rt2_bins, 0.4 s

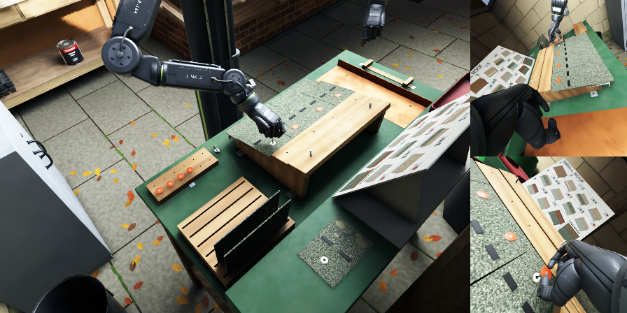R 439 -195 940, 18 -2 -98, 94 30 17, 8, tips 15 24 91, 15 52 92, 5 38 55, -8 35 49, -18 34 45. L 388 303 1020, 0 0 -100, -51 86 0, 7, tips 15 -25 91, 15 -54 92, 5 -37 62, -8 -33 55, -18 -32 50. Base. Camera 899 -661 1625, -53 37 -76, 64 76 -8

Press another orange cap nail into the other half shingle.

0 129 129 122 128 128 128 255 128 128 128 128 128 128 128 128 128 128 128 128 128 128 128 128 128 128 128 128 128 232 128 128 128 128 128 128 128 128 128 128 128 128 128 128 128 128 128 128
